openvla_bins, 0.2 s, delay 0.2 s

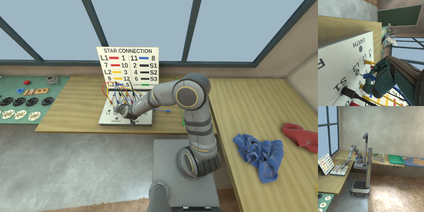R -237 11 692, 1 -17 99, -100 -1 1, 2, tips 15 26 90, 16 45 92, 6 37 53. Base. Head 0 57. Camera 664, 0 -54 -84

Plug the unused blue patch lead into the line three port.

128 128 128 128 128 128 0 128 128 128 128 128 128 128 128 128 128 128 128 128 128
